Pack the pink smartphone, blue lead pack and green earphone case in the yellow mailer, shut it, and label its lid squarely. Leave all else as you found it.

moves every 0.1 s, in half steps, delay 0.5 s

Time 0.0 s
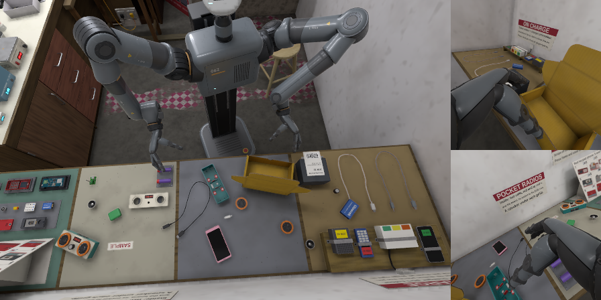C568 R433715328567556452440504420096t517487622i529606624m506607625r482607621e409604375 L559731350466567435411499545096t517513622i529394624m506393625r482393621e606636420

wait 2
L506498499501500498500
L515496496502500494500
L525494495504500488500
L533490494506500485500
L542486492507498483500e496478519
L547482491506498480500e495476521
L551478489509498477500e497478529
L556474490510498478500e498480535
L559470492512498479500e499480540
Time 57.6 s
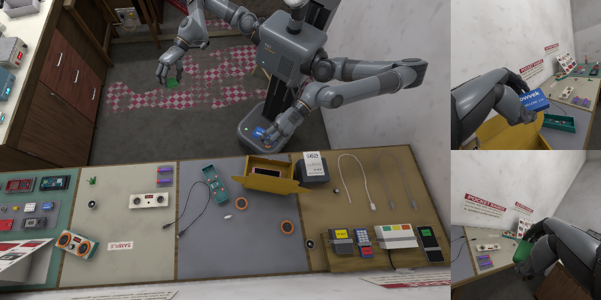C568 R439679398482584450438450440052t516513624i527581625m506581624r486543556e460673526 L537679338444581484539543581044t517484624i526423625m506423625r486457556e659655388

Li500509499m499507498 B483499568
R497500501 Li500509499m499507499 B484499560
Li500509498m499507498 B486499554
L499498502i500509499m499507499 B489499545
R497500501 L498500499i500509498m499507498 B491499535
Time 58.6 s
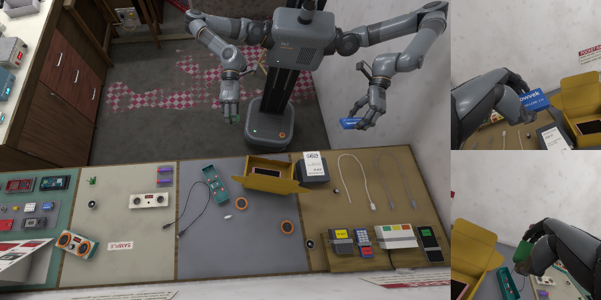C568 R503679356509584447476450417052t516513624i527581625m506581624r486543556e459673477 L618679352459581458494543590044t517484624i526423625m506423624r486457556e700655456

Lt501484498i501509499m499507499
Li501509499m499507499
Li501509499m499507498
Lt501484497i501509499m499507498
Li501509499m499507498
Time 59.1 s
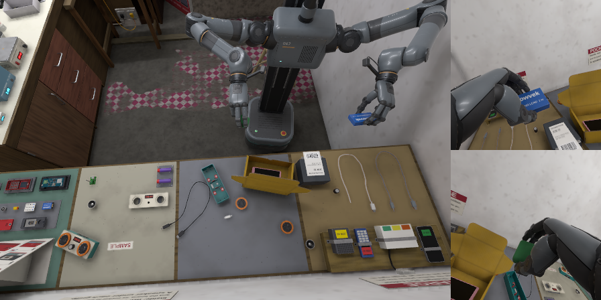C568 R510679353512584448480450416052t517513624i527581625m506581624r486543556e460672473 L625679355461581456489543590044t517484624i526423625m506423624r486457556e702656463

Li501509499m499507498
Li501509498m499507498
Li501509499m499507499
R500508500e500508500 L500508500i501509499m499507499e500508500
R500522500e500524500 L500522500i501508499m499506498e500524500
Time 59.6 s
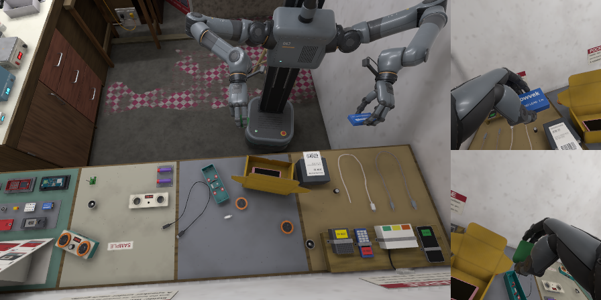C568 R510679354511584448480450416052t517513624i527581625m506581624r486543556e460672474 L625679355461581457489543590044t517484624i526423625m506423625r486457556e702656462

R500538500e500538500 L500538500i501509499m499507498e500538500
R500550500e501544503 L500550500i501509499m499507498e499542502
R500554500e501546503 L500554500i501509499m499507499e499544502
R499550502e499546502 L499550502i501509499m499507499e500544500
R501542503e500542500 L499542502i501509499m499507499e500542500
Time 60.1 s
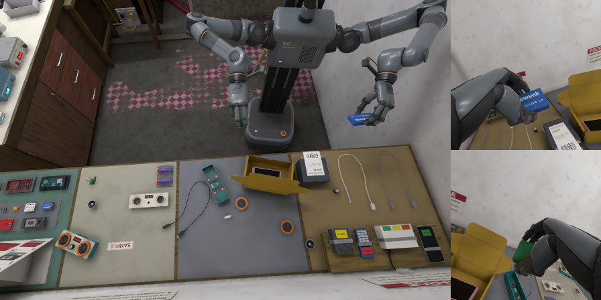C568 R510680354511584448480450416052t517513624i527581625m506581624r486543556e460673474 L625680355461581456489543590044t517484623i526423625m506423625r486457556e702656462

R502538501e500540500 L500538500i501509499m499507498e500542500
R500538500e500542500 L502538501i501509499m499507498e500544500
R500534500e499542497 L502534501i501509499m499507498e501544498
R500520500e499532497 L500520500i501509498m499507498e501534498
Li501509499m499507499
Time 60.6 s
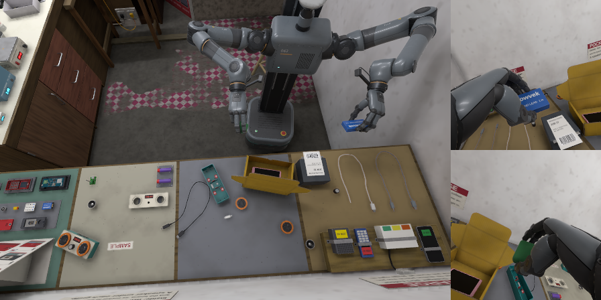C568 R510693354511584448480450416052t517513624i527581625m506581624r486543556e460685474 L625693355462581457490543590044t517484623i526423625m506423625r486457556e702667462

Li501509499m499507499
Rt503517498 Li501508499m499507499
Li501509499m499507498
Lt502484498i501509499m499507498
Li501509499m499507498e502506497
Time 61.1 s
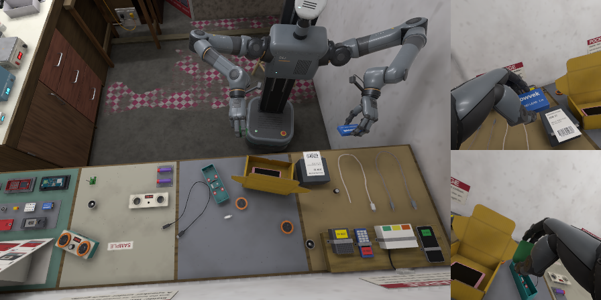C568 R510702353512584448480450416052t517513624i527581625m506581624r486543556e460695474 L625702355461581457489543590044t517484623i526423625m506423624r486457556e702678462

Li501509499m499507498e508518491
Li501509498m499506498e511522488
L496500499i501509498m499506498
L485506497503502499500i501508499m499506499e522566447
Rt500517498 L474512492i501508499m499506499e521606410
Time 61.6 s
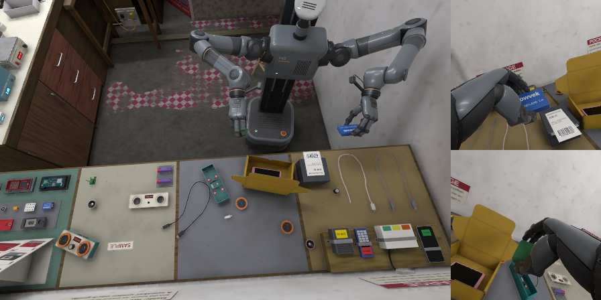C568 R510702354512584448480450416052t518513624i527581625m506580624r486543556e460695474 L625702355461581457489543590044t517484623i526423625m506423625r486457556e702679462

L452522482504504501500i501508499m499506499
L430530474509508501500i501509499m499507498
L410536472511510498500i501509499m499507498
L401540471511510498500i501509499m499507498
L401540471511510498500i501509499m499507499
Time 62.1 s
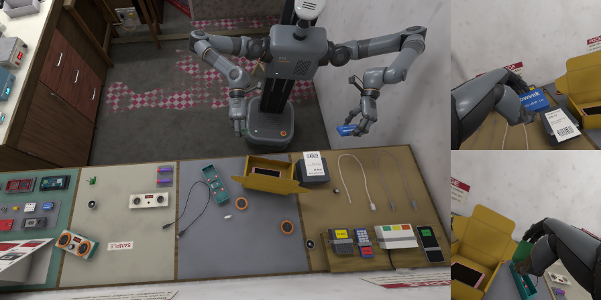C568 R510702354512584447480450416052t518512624i527581625m506580624r486543556e460695474 L624703355461582457490542590044t517484624i526424624m506423624r486457556e706688456

L403542472511510498500i501509499m499507499
L404542470512510501500i501509499m499507499
L405540469512510501500i501509499m499507498
L405540469512510501500i501509499m499507498
L405542469512508501500i501509499m499507498
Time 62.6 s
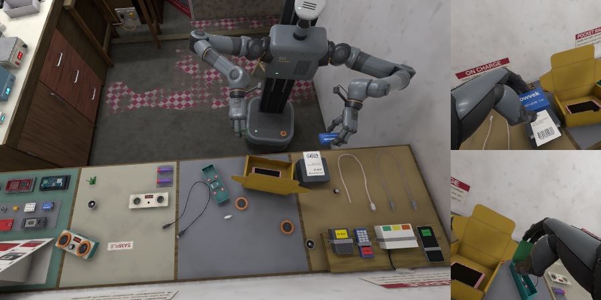C568 R510702353511584448480450416052t517513624i527581625m506581624r486543556e460695474 L605712348459585467496534594044t517484624i526423625m506423624r486457556e699710425

L408542468512508501500i501509498m499507498
L408540468511510502500i501509498m499506498
L406542467511510502500i501509498m499506498
L409540467512508501500i501508499m499506498e410516479
L413538467510508500500i501508499m499506498
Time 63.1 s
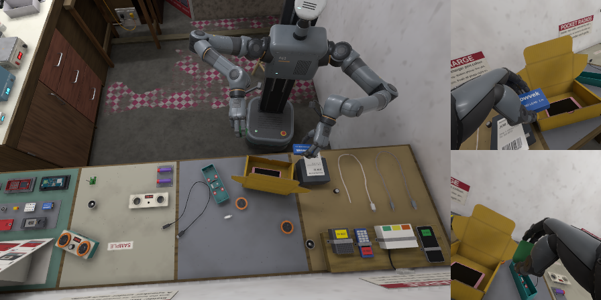C568 R510702354511584448480450416052t517513624i527581625m506581624r486543556e460695474 L578723339457589482506523597044t517484624i526423625m506423624r486457556e678717405

L423534471509508501500i501508499m499506499
L444526479506504502500i501509499m499506499
L469514486503502502500i501509499m499506499
L488504492i501509499m499507499
L501502496501500503500i501509499m499507499
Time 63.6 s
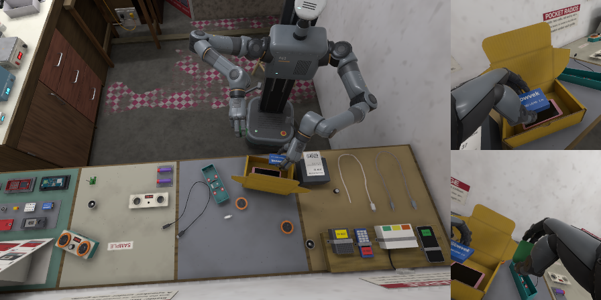C568 R510702354511584448480450416052t517513624i527581625m506581624r486543556e460695474 L552735330457590496515511598044t517484624i526423624m506423624r486457556e653720395

Li501509499m499507498
Li501509499m499507498
L500500500i501509499m499507498
L501510498i501509499m499506499
L503526495i501509499m499506499
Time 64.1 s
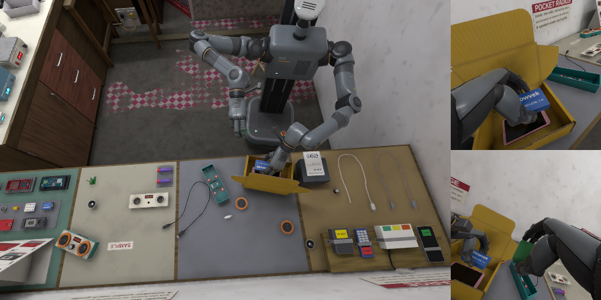C568 R510702354511584448480450416052t517513624i527581625m506581624r486543556e460695474 L539741326457590503520506598045t517484624i526423624m506423624r486457556e639720394

L506548492i501509499m499506499
L505562493t501484497i501509499m499507498
L502570497i501509499m499507498
L501566498i501509499m499507498
L502554501i501509499m499507499
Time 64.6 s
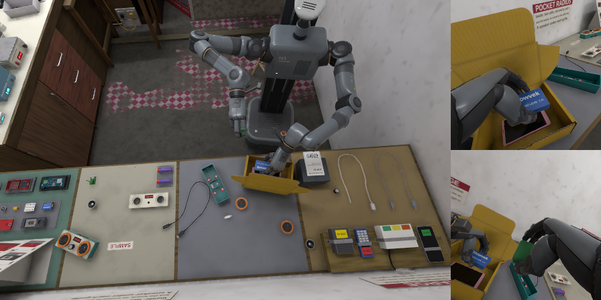C568 R510702354511584448480450416052t517513624i527581625m506581624r486543556e460695474 L539742325456590503519506598044t517484624i526423625m506423624r486457556e639721394

L502538501i501509499m499507499
L500526500i501509499m499507499
L500520500i501509499m499507499e498514503
L501512503i501509499m499507498e502512504
Li501509499m499507498e502506501
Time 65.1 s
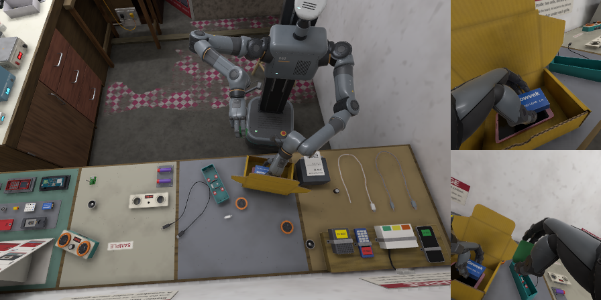C568 R510702353511584448480450416052t517513624i527581625m506581624r486543556e460695474 L540758324456590503519506598044t517484624i526423625m506423624r486457556e640728395

Li501509499m499507498
Li501509499m499507499
Li501509499m499507499
Li501509499m499507499
Lt501492499i501505499m499504499
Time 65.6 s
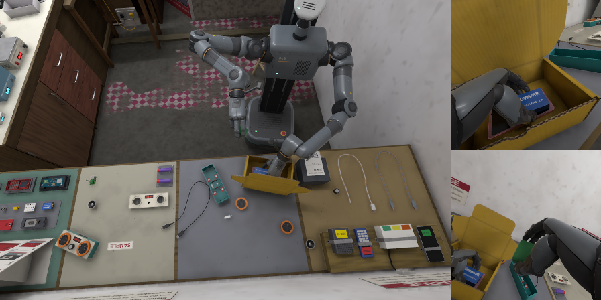C568 R510702354511584448480450416052t517513624i527581625m506581624r486543556e460695474 L540766324456590503519506598044t517484623i526423625m506423625r486457556e640732396

Lt500501500i500501500m500500499
Li500499500m500499500
Lt500501500i500498500m500498500
Lt500501500i500497500m500498500
Lt500502500i500497500m500497500
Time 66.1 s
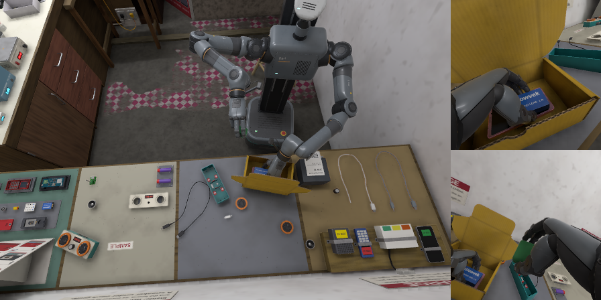C568 R510702354511584448480450416052t517513624i527581625m506581624r486543556e460696474 L540766324456590503519506598044t517484623i526423625m506423625r486457556e640732396

Lt500508500i501492500m500492500r500501504
Lt500507500r500503506
Lr500503507
Lr500501506
L500492500r500500504
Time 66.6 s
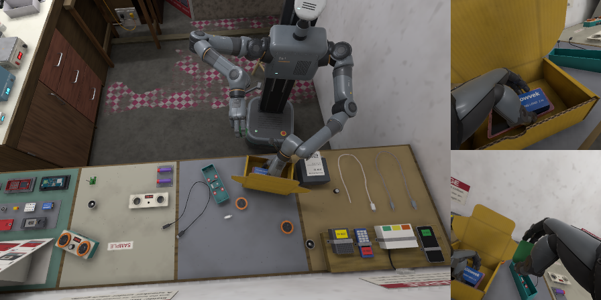C568 R510702354511584448480450416052t517513624i527581625m506581624r486543556e460696474 L540766324456590503519506598049t517487624i526421625m506421625r486457556e640732396

L500480500r500500503
L500462500
L500444500
R504502498 L502426504
R510508492502500497500 L503410509
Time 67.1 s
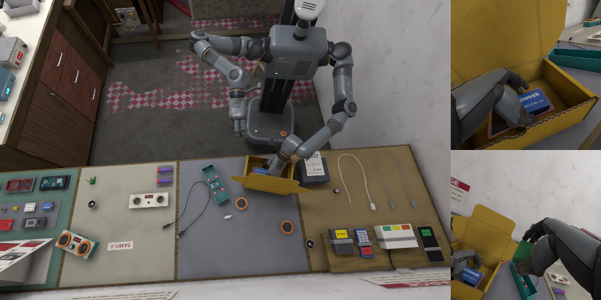C568 R510702354511584448480450416052t517513624i527581625m506581624r486543556e460696474 L540766324456590503519506598064t516494624i527413625m506413625r487460564e640732396

R524520483506498495500 L514414519500498500500
R539534468510496492500 L530428530497498501500
R553544459514496490500 L556452536496496502500e563498504
R563552451515496489500 L585468535494492501500
R567554449516496487500 L603480530494490501500
